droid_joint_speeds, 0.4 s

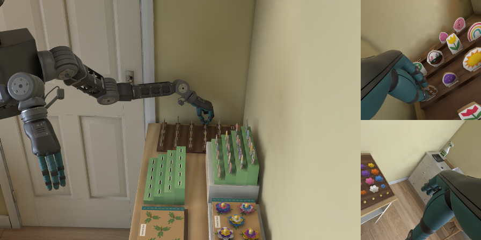R joints 99 6 -76 74 -120 91 -116, 611 69 463, 0 0 -100, 100 0 0, 96, tips 15 -12 123, 21 106 124, 4 106 125, -13 107 122. L joints -30 33 78 61 54 -46 -30, 34 902 52, 3 13 -99, -53 -84 -12, 0, tips 15 -38 125, 24 -53 126, 6 -53 126, -10 -40 66. Torso joints 506. Base. Camera 1518 -62 1151, -74 41 -53, 48 88 1

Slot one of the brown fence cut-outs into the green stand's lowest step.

[0.00, 0.00, 0.00, 0.00, 0.00, 0.00, 0.00, 0.00, 0.000, 0.000, 0.000, 0.000, 0.000, 0.000, 0.000, 0.000, 0.000, 0.000, 0.000, 0.000, -0.03, 0.00, 0.02, 0.06, -0.01, -0.04, 0.04, 1.00, 0.002, -0.021, -0.007, -0.003, 0.011, -0.005, 0.000, 0.010, -0.005, 0.000, 0.000, -0.012, 0.000, 0.000, 0.000, 0.000]
